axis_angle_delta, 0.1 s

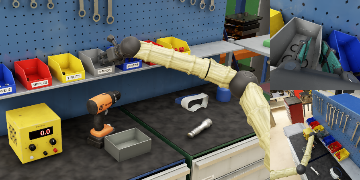R 840 -829 317, 62 -62 -47, -71 -71 0, 34. Camera 383 798 877, 18 -90 -39, -98 -20 2

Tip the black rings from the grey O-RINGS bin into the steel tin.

position: -0.2 -0.3 -0.1; rotation: 0.97 0.09 -0.21 0.1
